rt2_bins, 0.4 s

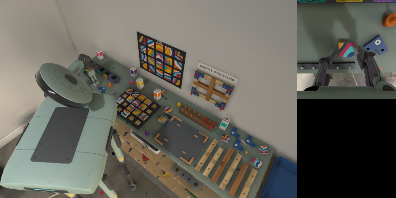R 718 188 46, 0 0 -100, -59 -80 0, 62. Base. Camera -377 -422 1162, 63 8 -77, 7 -100 -4

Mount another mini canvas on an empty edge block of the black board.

0 128 129 126 128 128 128 123 128 128 128
